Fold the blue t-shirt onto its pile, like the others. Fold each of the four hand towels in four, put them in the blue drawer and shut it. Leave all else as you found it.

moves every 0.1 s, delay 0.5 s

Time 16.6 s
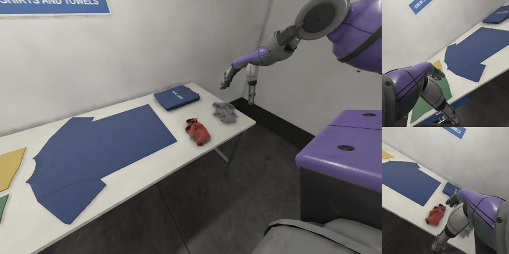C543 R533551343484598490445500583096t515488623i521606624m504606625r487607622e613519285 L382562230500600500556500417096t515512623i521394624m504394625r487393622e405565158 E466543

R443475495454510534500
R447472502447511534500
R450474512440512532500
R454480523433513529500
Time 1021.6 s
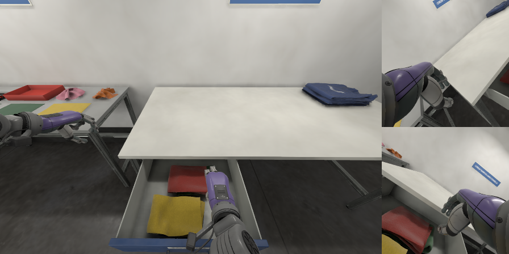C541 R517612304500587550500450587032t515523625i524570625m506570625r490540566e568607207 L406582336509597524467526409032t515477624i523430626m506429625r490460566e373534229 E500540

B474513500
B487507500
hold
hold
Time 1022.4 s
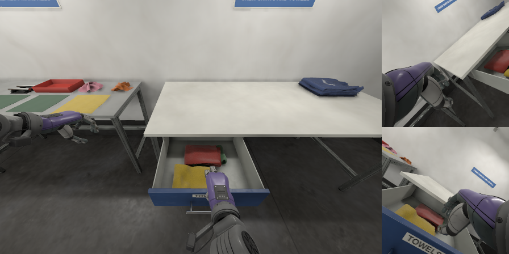C540 R517612305500587550500450587032t515523625i524570625m506570625r490540566e570607211 L406582336509597524467526409032t515477624i523430626m506429625r490460566e375534232 E500540

hold
hold
hold
R500508494
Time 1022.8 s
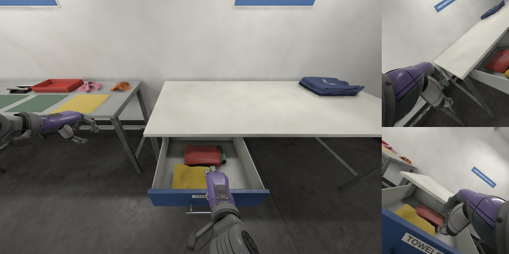C540 R517612304500587550500450587032t515523625i524570625m506570625r490540566e569607210 L406582336509597524467526409032t515477624i523430626m506429625r490460566e374534232 E500540

R500516488
R499519486
R499519486
R499519486
R500520486500499500500
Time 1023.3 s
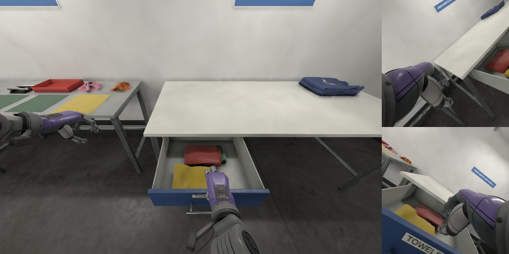C540 R517612304500587550500450587032t515523625i524570625m506570625r490540566e570607208 L406582336509597524467526409032t515477624i523430626m506429625r490460566e375534232 E500540

R500523490e506495490
R500526494e503497494
R499527496e500498495
R499527496e499498495
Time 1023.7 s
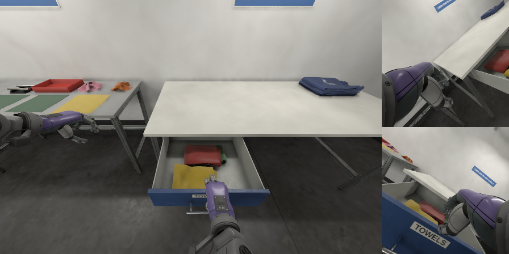C541 R517620298500587550500450587032t515523625i524570625m506570625r490540566e571604201 L406582336509597524467526409032t515477624i523430626m506429625r490460566e374534232 E500540

R500528496e498499496
R500527496e497500497
R500523498e497501499
R500520499e497501501
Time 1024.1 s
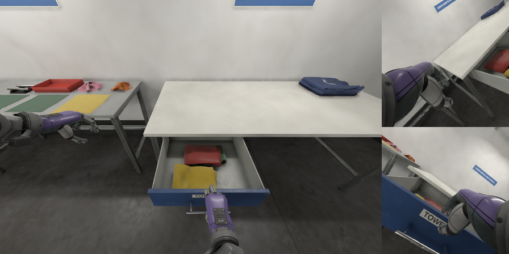C541 R517630294500587550500450587032t515523625i524570625m506570625r490540566e573603197 L406582336509597524467526409032t515477624i523430626m506429625r490460566e374534231 E500540

R500518500e497501502
R500517501e497502502
R500517501e497502502
R500516500e497502502
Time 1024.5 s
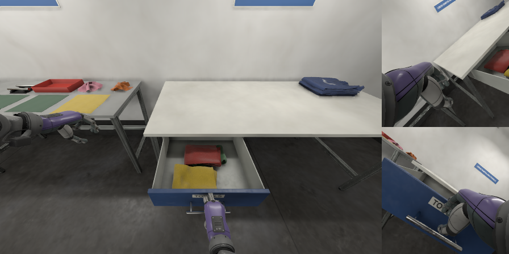C541 R517641293500587550500450587032t515523625i524570625m506570625r490540566e572603196 L406582336509597524467526409032t515477624i523430626m506429625r490460566e374534232 E500540

R500510500e498501502
hold
hold
Rt500504500i500497500m500498500
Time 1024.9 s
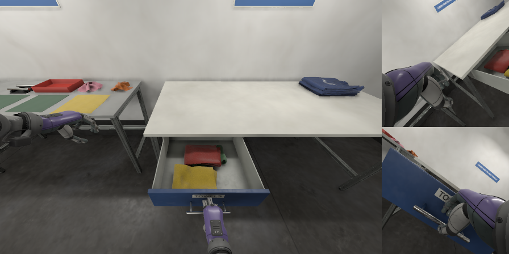C541 R517649293500587550500450587032t515523625i524570625m506570625r490540566e570603197 L406582336509597524467526409032t515477624i523430626m506429625r490460566e374534232 E500540

Rt500506500i500495500m500496500
Ri500495500m500496500
Rt500505500i500495500m500496500
Rt500505500i500495500m500496500
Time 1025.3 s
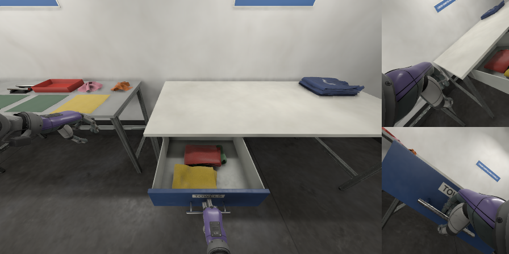C541 R517653293500587550500450587032t515523625i524570625m506570625r490540566e570604197 L406582336509597524467526409032t515477624i523430626m506429625r490460566e374534232 E500540

Rt500505500i500495500m500496500
Rt500505500i500495500m500495500
Rt500505500i500495500m500495500
Rt500505500i500495500m500495500
Rt500505500i500495500m500495500
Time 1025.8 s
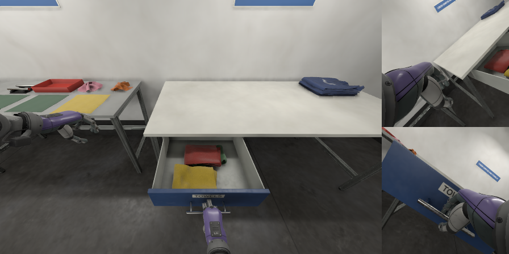C541 R517653293500587550500450587020t515530625i524564625m506565625r490540566e570604197 L406582336509597524467526409032t515477624i523430626m506429625r490460566e374534232 E500540

Rt500505500i500499500m500495500
Rt500501499m500495500
Rt500508497i499495498m500498498r500500499
Rt501518493i498489496m499494496r500500497
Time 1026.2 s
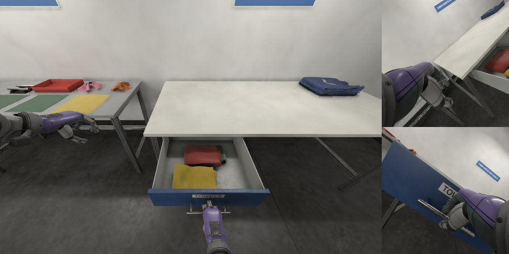C541 R517653293500587550500450587009t515535625i524559626m506560625r490540566e570604197 L406582336509597524467526409032t515477624i523430626m506429625r490460566e374534232 E500540

Rt503527488i497484494m499490493
Rt503527488i497484494m499488494r500500497
Rt503526488r500500497
Rm500490495r500500497
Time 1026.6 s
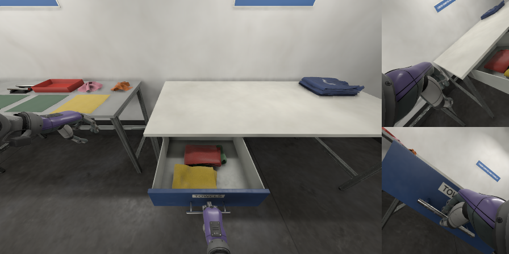C541 R517653293500587550500450587003t515539625i524557626m506556626r490540566e570604197 L406582336509597524467526409032t515477624i523430626m506429625r490460566e374534232 E500540

Rr500500497
Rr500500497
hold
Rr500501497
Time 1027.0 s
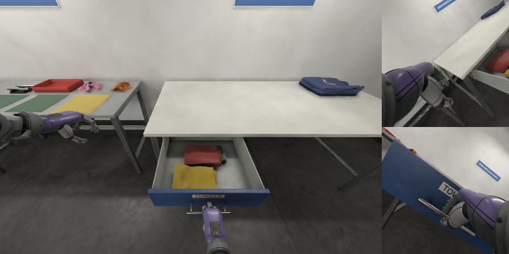C541 R517653293500587550500450587000t515542624i525555625m506554624r490540563e570604197 L406582336509597524467526409032t515477624i523430626m506429625r490460566e374534231 E500540

R499498500
R499499501
R499499502i495486493m498492495r499501499
R500498504
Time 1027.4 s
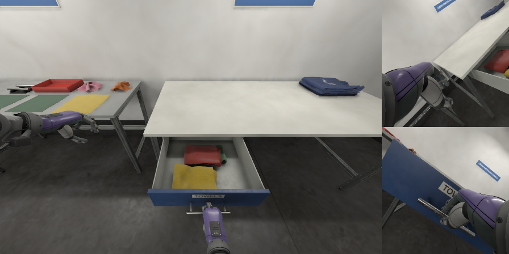C541 R517653293500587550500450587000t516542624i526555625m507553624r490540559e570604197 L406582336509597524467526409032t515477624i523430626m506429625r490460566e374534231 E500540

R500498507
R500497510t504526487i496489495m500495497r500501499
R500497513
R500497514
R501496515
